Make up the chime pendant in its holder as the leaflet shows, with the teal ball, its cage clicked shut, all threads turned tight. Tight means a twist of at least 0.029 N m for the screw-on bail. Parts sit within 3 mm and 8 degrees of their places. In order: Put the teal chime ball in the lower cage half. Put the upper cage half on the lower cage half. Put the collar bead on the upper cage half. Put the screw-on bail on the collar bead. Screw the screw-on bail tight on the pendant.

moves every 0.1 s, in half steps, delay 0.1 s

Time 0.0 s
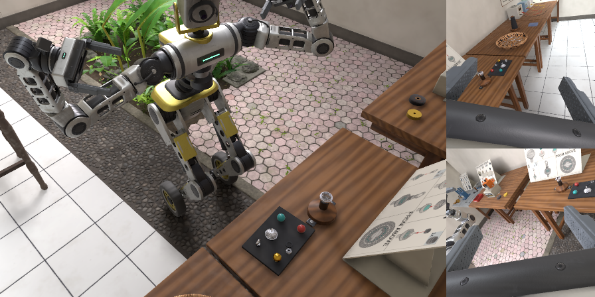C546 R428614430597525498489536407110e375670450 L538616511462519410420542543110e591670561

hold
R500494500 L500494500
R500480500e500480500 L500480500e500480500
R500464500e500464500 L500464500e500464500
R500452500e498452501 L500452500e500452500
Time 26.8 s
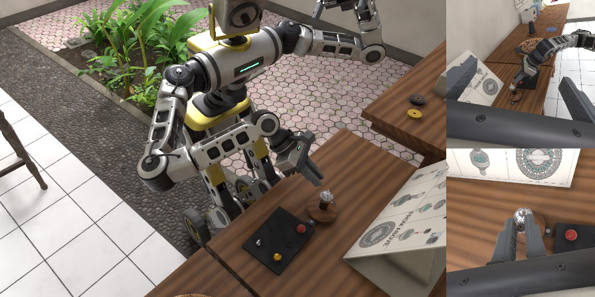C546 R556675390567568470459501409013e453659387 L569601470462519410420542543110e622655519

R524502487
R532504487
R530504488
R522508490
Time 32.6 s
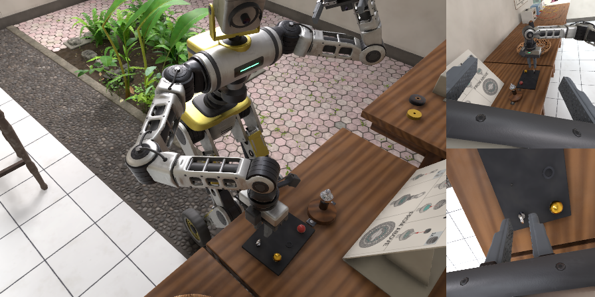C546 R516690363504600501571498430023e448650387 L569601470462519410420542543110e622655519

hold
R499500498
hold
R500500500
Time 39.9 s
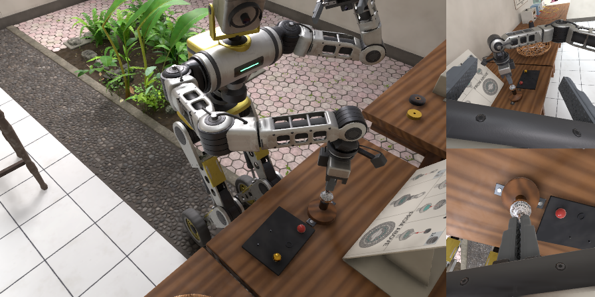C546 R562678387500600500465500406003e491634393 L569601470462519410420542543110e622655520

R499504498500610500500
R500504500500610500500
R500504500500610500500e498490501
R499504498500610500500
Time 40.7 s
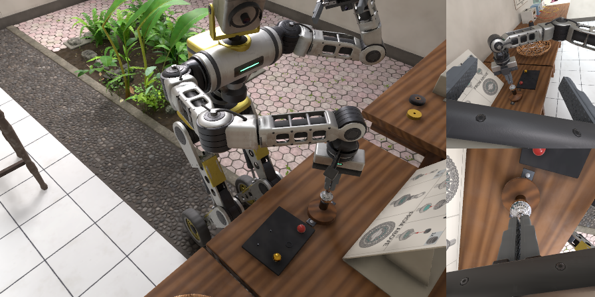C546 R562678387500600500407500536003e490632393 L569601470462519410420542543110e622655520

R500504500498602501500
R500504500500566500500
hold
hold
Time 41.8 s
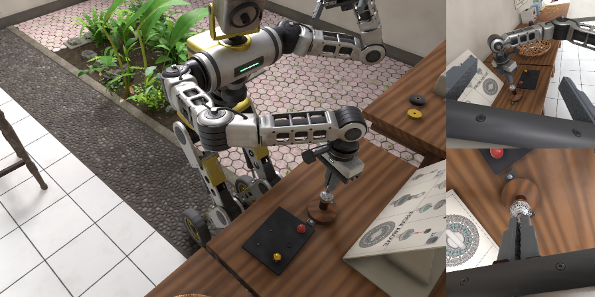C546 R562678387500600500451500587003e490631394 L569601470462519410420542543110e622655520

R500502500500394500500
R500500500500394500500
R500500500500394500500
R500500500500392500500
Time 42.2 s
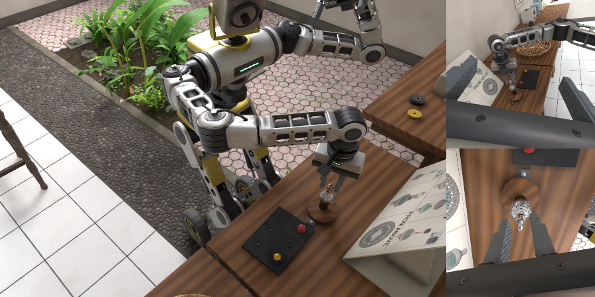C546 R562678387500600500407500536026e490632393 L569601470462519410420542543110e622655520

R500500500500392500500
R500500500500392500500
R500500500500394500500
R500500500500394500500
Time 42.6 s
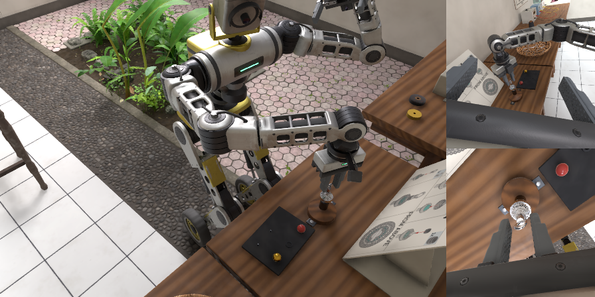C546 R562678387500600500409500459026e491633393 L569601470462519410420542543110e622655520

R500498500500394500500
R500498500500392500500
R500500500500392500500
R500500500500392500489
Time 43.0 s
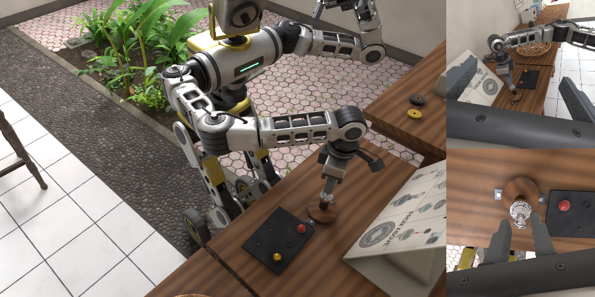C546 R562677387500600500464500407026e491634393 L569601470462519410420542543110e622655520

R500500500502394499500
R500500500502402499500
R499500498500436500500
hold
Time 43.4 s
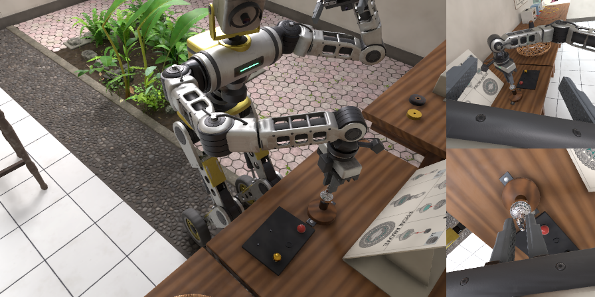C546 R562678387500600500539500408015e491635393 L569601470462519410420542543110e622655520

hold
R502500499500500500485
hold
hold
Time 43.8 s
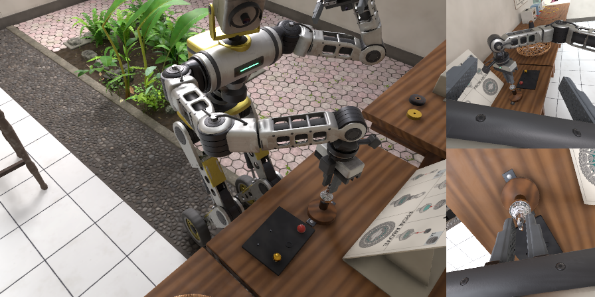C546 R562678387500600500549500413004e491635393 L569601470462519410420542543110e622655520

hold
R500500500500508500500
R500500500500544500500
R500500500500584500500
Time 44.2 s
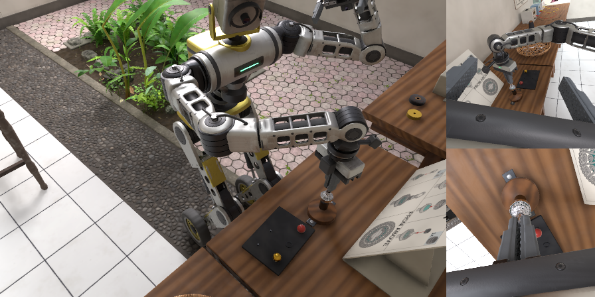C546 R562678387500600500547500412003e491635393 L569601470462519410420542543110e622655520

R500500500500602500500
R500500500498606501500
R500500500498608501500
R500500500498608501500
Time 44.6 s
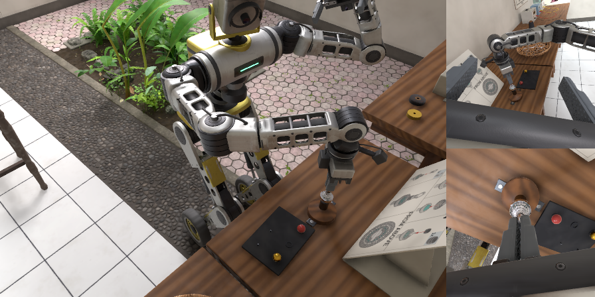C546 R562678387499600500481500402003e491634393 L569601470462519410420542543110e622655520

R500500500499606498500
R502500499499606498500
R502500499498606501500
R502500499498608501500e499488502
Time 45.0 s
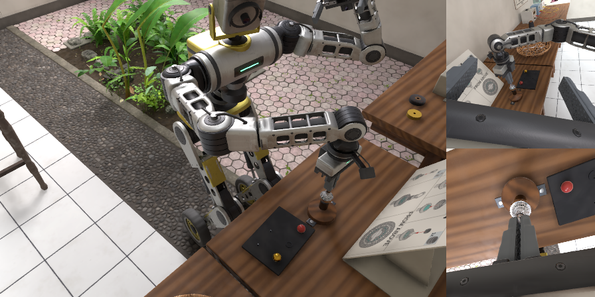C546 R562678387500600500417500444003e491634393 L569601470462519410420542543110e622655520

R499502498498608501500
R499502498499608498500
R499502498500606500500
R499502498498606501500
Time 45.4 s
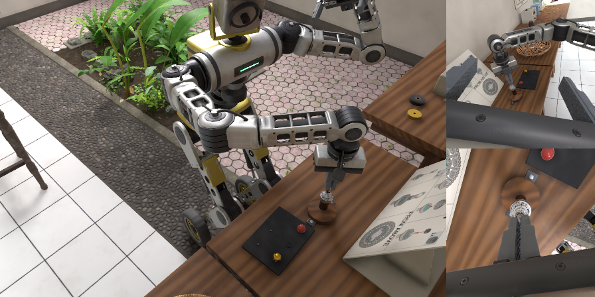C546 R562678387500600500402500519003e491632393 L569601470462519410420542543110e622655520

R500502500498608501500
R500502500498600501500
R499502498500564500500
hold
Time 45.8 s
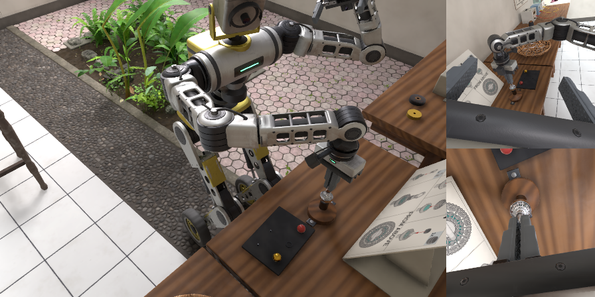C546 R562678387500600500442500582003e490631394 L569601470462519410420542543110e622655520

hold
hold
R500502500500456500523
R500502500500412500500
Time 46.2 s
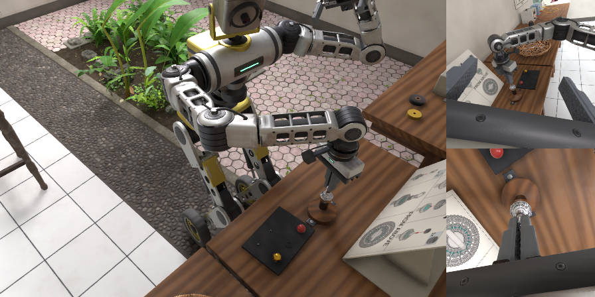C546 R562678387500600500451500587003e490631394 L569601470462519410420542543110e622655520

R500500500500394500500
R500498500500394500500
R500498500500394500500
R500500500500392500500
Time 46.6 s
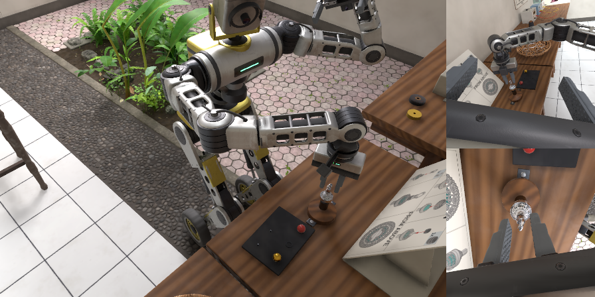C546 R562678387500600500407500536026e490632393 L569601470462519410420542543110e622655520

R500500500500392500500
R501500502500394500500
R501500502500394500500
R500500500500392500500
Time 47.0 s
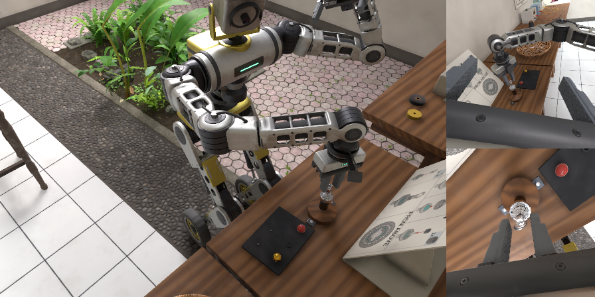C546 R562678387499600500409500459026e491633393 L569601470462519410420542543110e622655520

R500498500500392500500
R500500500500394500500
R500500500500394500500
R500500500502392499489
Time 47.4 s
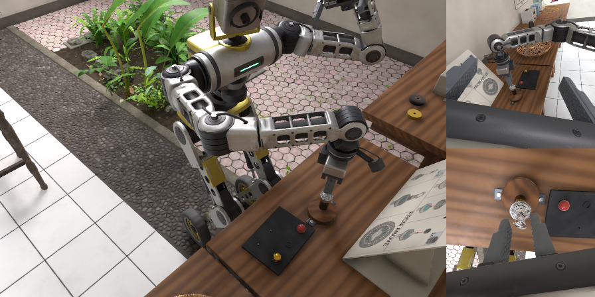C546 R562678387499600500464500407026e491634393 L569601470462519410420542543110e622655520

R500500500502392499500
R500500500500400500500
R500498500500438500500
R502498499500476500500
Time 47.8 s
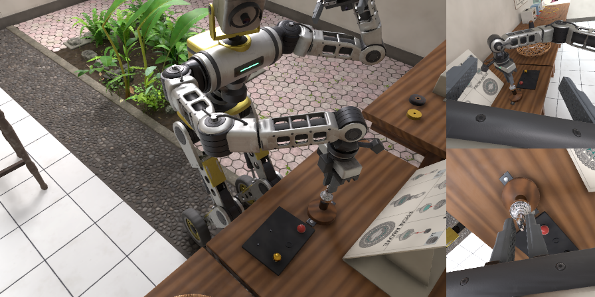C546 R562678387500600500540500408015e491635393 L569601470462519410420542543110e622655520

hold
R500500500500500500485
hold
hold
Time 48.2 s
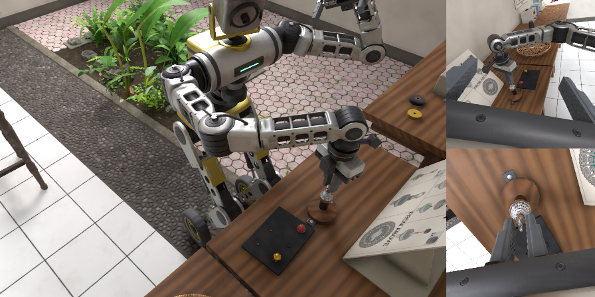C546 R562677387500600500549500413007e491635393 L569601470462519410420542543110e622655520

hold
R500500500500508500500
R500500500500544500500
R500502500500584500500
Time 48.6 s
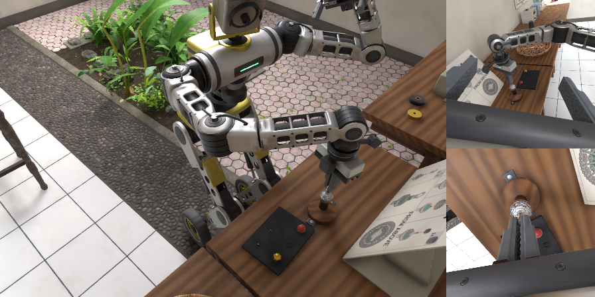C546 R562677387500600500547500412003e491635393 L569601470462519410420542543110e622655520

R500502500500602500500
R500502500498606501500
R500502500498608501500
R500502500500608500500
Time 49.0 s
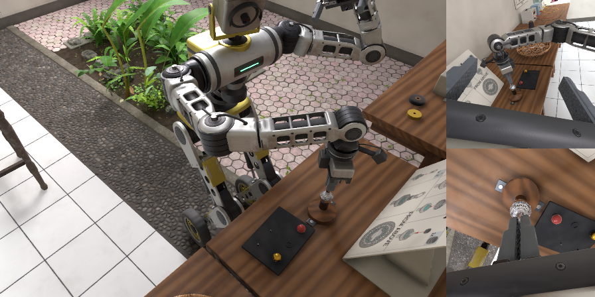C546 R562677387500600500481500402003e491634393 L569601470462519410420542543110e622655520

R499502498500606500500
R500502500500606500500e498490501
R500502500500606500500
R500502500500608500500
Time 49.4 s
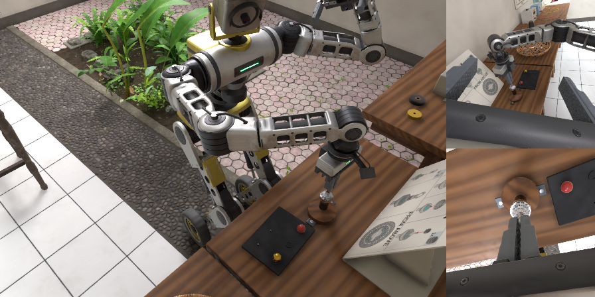C546 R562678387500600500417500444003e491633393 L569601470462519410420542543110e622655520

R500502500500608500500
R500502500500606500500
R500502500500606500500
R502502499500608500500
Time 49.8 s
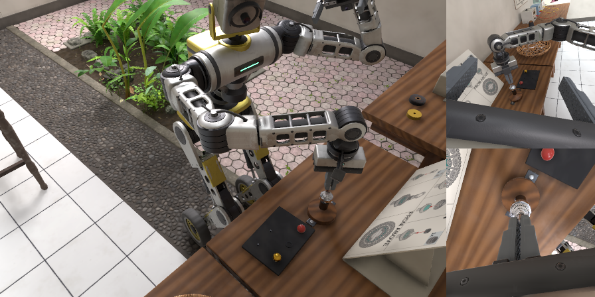C546 R562678387500600500402500519003e490632393 L569601470462519410420542543110e622655520

R502502499500608500500
R500504500500600500500
R500502500500562500500
R500502500500524500500
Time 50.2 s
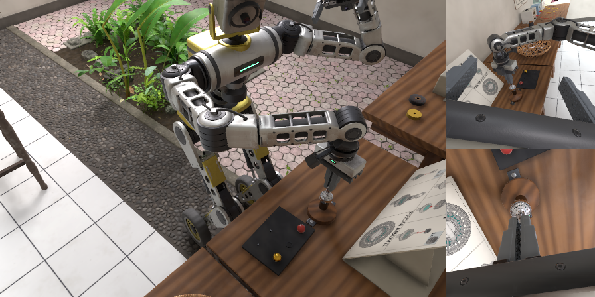C546 R562678387500600500443500582003e490631393 L569601470462519410420542543110e622655520

hold
hold
R500502500500454500523
R500502500500412500500
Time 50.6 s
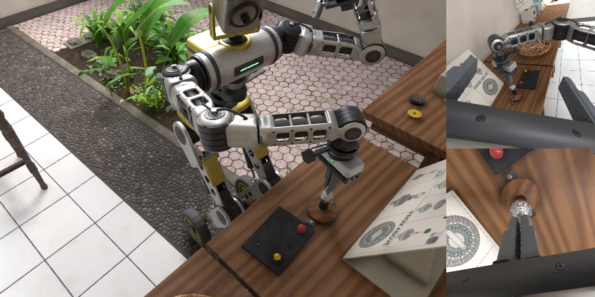C546 R562678387500600500452500588003e490631393 L569601470462519410420542543110e622655520

R500502500500394500500
R499500498500392500500
R499498498500392500500
R500498500500394500500
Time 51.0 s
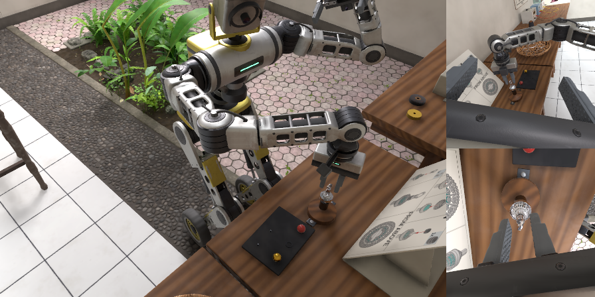C546 R562678387500600500406500535026e490632393 L569601470462519410420542543110e622655520

R500500500500394500500
R502500499500392500500
R502500499500392500500
R500500500500394500500
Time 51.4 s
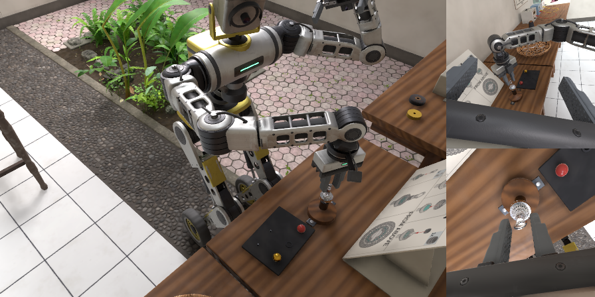C546 R562678387500600500409500459026e491633393 L569601470462519410420542543110e622655520

R500500500500394500500
R500500500500394500500
R500500500500392500500
R500500500500392500489
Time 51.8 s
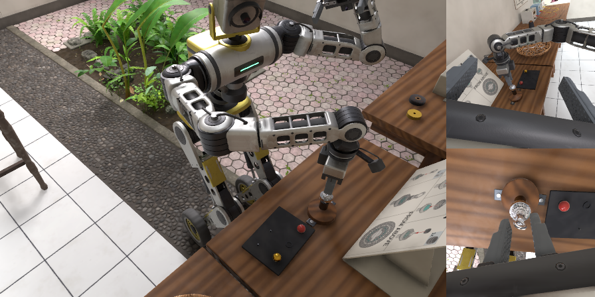C546 R562678387500600500464500407026e491634393 L569601470462519410420542543110e622655520

R500500500500394500500
R500498500500400500500
R500498500500436500500
R500500500
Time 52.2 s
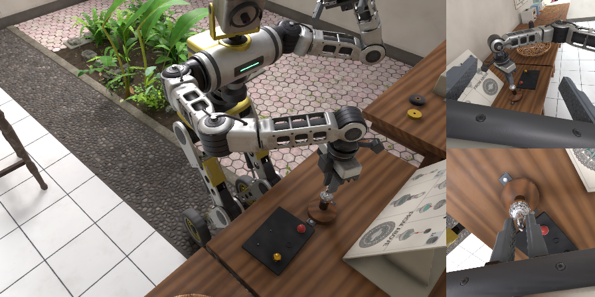C546 R562678387500600500539500408015e491635393 L569601470462519410420542543110e622655520

hold
R500500500500500500485
hold
R500500500
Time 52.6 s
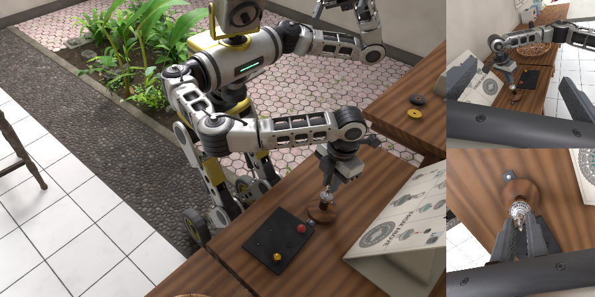C546 R562678387500600500549500413007e491635393 L569601470462519410420542543110e622655520

hold
R500500500500508500500
R500500500500544500500
R500500500500582500500
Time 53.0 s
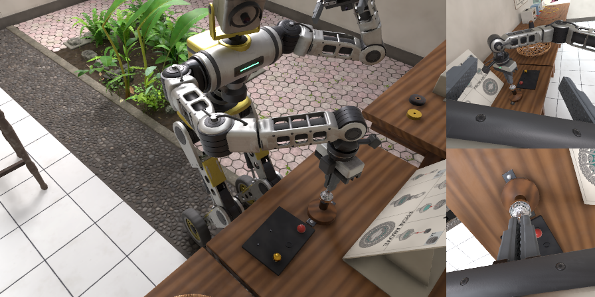C546 R562678387500600500547500412003e491635393 L569601470462519410420542543110e622655520

R500500500500602500500
R500502500500606500500
R500502500500608500500
R500502500500608500500
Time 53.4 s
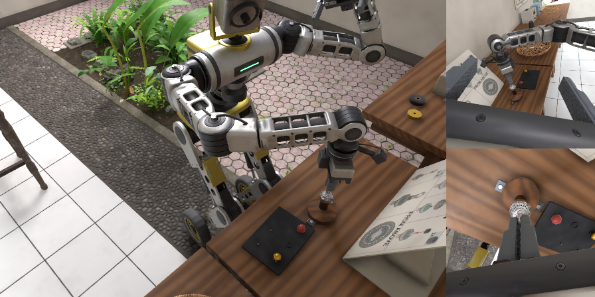C546 R562678387500600500481500402003e491634393 L569601470462519410420542543110e622655520

R500502500500606500500
R502502499500606500500e501490502
R502502499500608500500
R500502500498608501500
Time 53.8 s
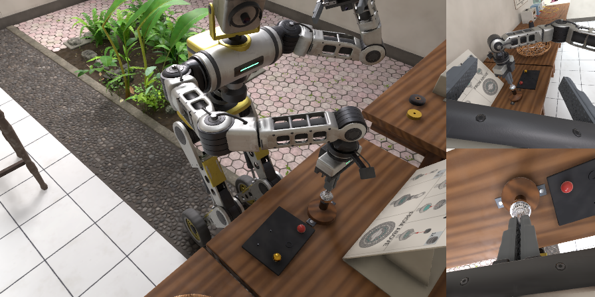C546 R562678387500600500417500444003e491633393 L569601470462519410420542543110e622655520

R500502500498606501500
R499502498500606500500
R499502498500608500500
R500502500500608500500
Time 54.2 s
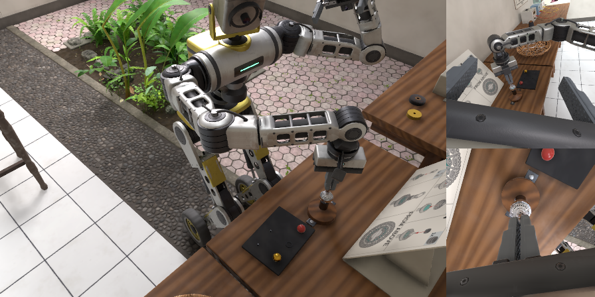C546 R562678387500600500402500519003e491632393 L569601470462519410420542543110e622655520

R500502500498606501500
R500502500498600501500
R499502498500564500500
R499502498500524500500
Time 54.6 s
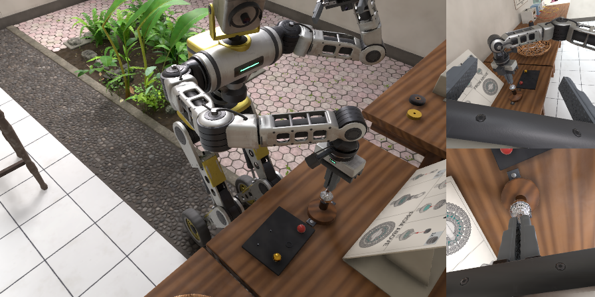C546 R562678387500600500442500582003e490631393 L569601470462519410420542543110e622655520

hold
hold
R500502500500456500523
R500502500500412500500
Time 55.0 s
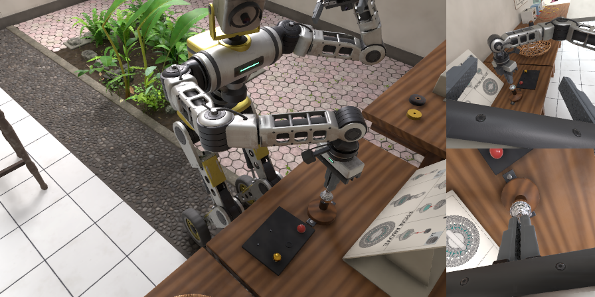C546 R562678387500600500452500587003e490631393 L569601470462519410420542543110e622655520

R500502500500394500500
R500500500500392500500
R500498500500392500500
R502498499500392500500
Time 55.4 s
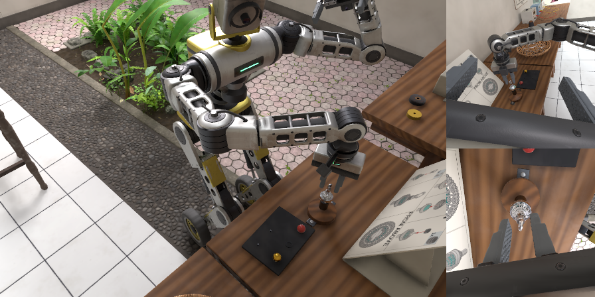C546 R562678387500600500407500536026e490632393 L569601470462519410420542543110e622655520

R502500499500394500500
R500500500500394500500
R500500500500392500500
R500500500500392500500
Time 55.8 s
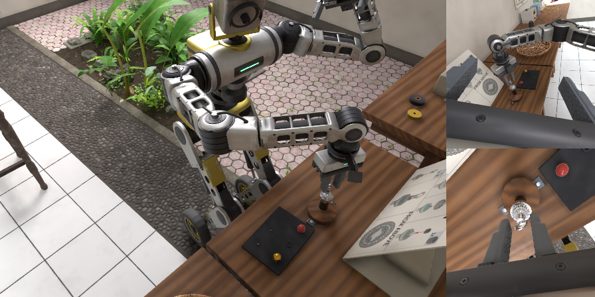C546 R562678387499600500409500459026e491633393 L569601470462519410420542543110e622655520

R500500500500394500500
R500500500500394500500
R500500500502394499500
R500500500502392499489
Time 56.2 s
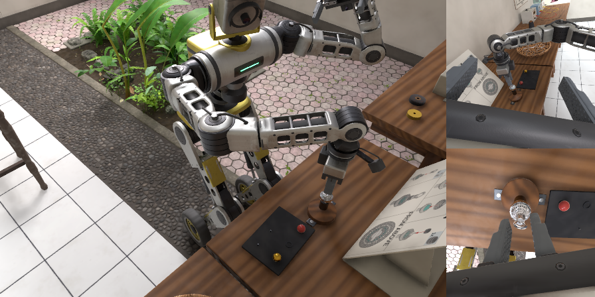C546 R562678387499600500464500407026e491634393 L569601470462519410420542543110e622655520

R500500500500392500500
R500498500500400500500
R500498500500436500500
R500500500
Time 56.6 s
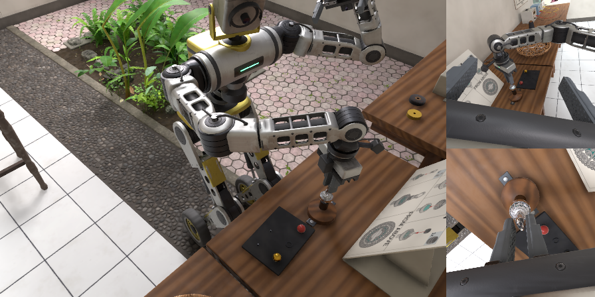C546 R562678387499600500539500408015e491635393 L569601470462519410420542543110e622655520

hold
R500500500500500500485
hold
hold
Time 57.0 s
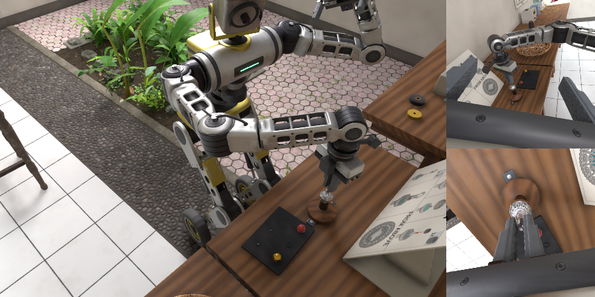C546 R562678387499600500549500413004e491635393 L569601470462519410420542543110e622655520

hold
R500500500500508500500
R500500500500544500500
R500500500500584500500
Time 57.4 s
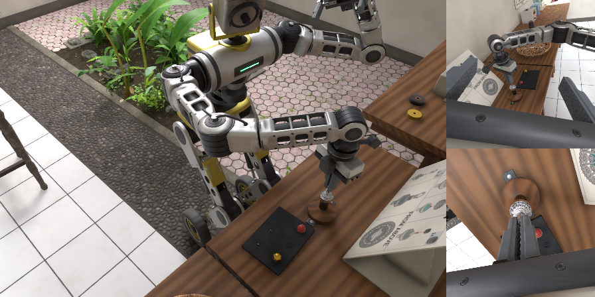C546 R562678387499600500547500412003e491635393 L569601470462519410420542543110e622655520

R500500500500604500500
R500500500500606500500
R500500500498606501500
R500502500498606501500
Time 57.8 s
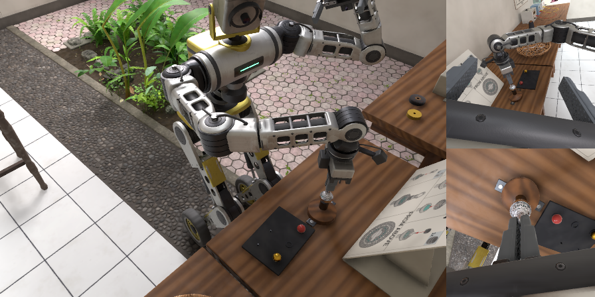C546 R562678387499600501481500402003e491635393 L569601470462519410420542543110e622655520

R502502499498608501500
R502502499500608500500e501490502
R500502500499606498500
R499502498498606499500
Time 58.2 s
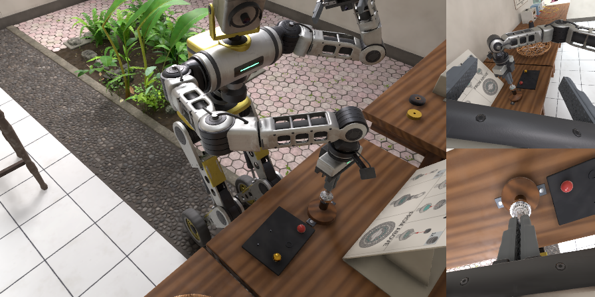C546 R562678387499600501417500444003e491633393 L569601470462519410420542543110e622655520

R499502498498608501500
R501502498500608500500
R499502498498606501500
R499502498498606501500
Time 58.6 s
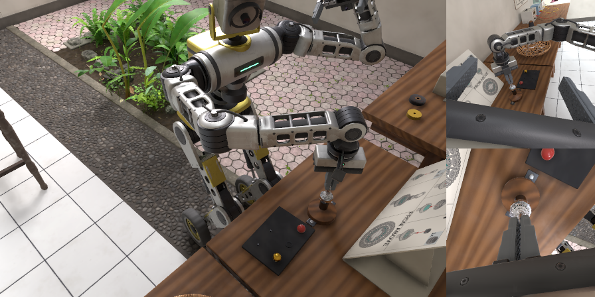C546 R562678387500600500402500519003e491632393 L569601470462519410420542543110e622655520

R499502498498608501500
R499502498500600500500
R499502498500564500500
hold
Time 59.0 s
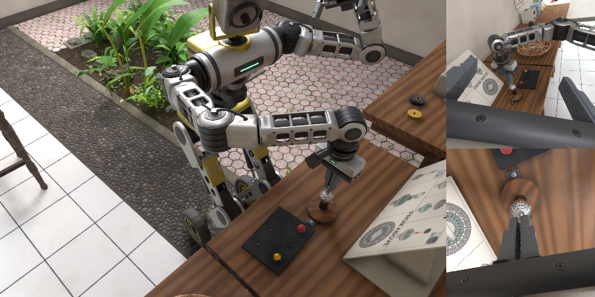C546 R562678387500600500442500582003e490631393 L569601470462519410420542543110e622655520

hold
hold
R500502500498456501523
R500502500498412501500
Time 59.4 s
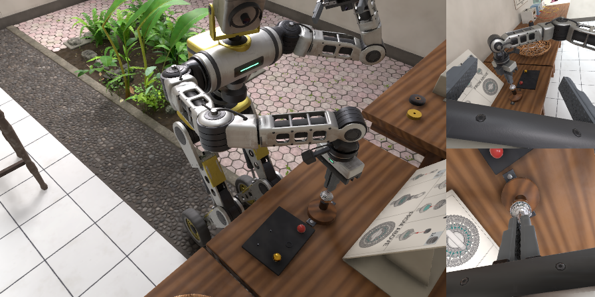C546 R562678387500600500451500587003e490631393 L569601470462519410420542543110e622655520

R500502500500394500500
R500500500500394500500
R500500500500394500500
R500498500500392500500
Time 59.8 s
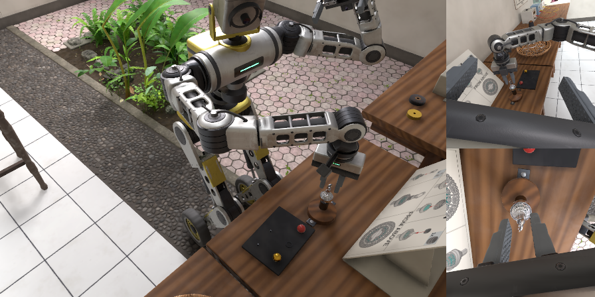C546 R562678387500600500407500536026e490632393 L569601470462519410420542543110e622655519

R500498500500392500500
R500500500500394500500
R500502500500394500500
R502500499500392500500
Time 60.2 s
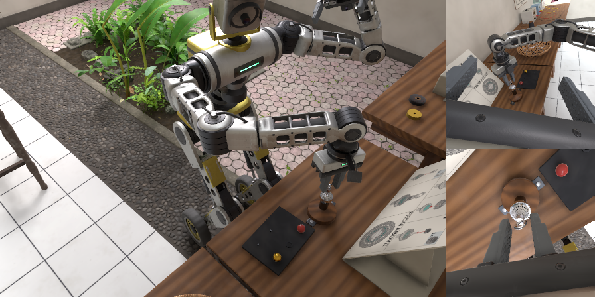C546 R562678387500600500409500459026e491633393 L569601470462519410420542543110e622655519

R500500500500392500500
R501500502500394500500
R500500500500394500500
R500500500500392500489
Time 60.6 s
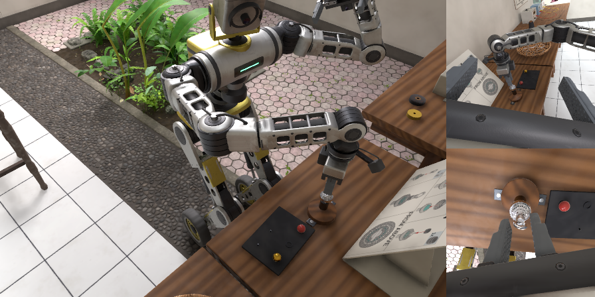C546 R562678387500600500464500407026e491634393 L569601470462519410420542543110e622655520

R500500500500392500500
R500500500500400500500
R500500500500438500500
R500500500500476500500
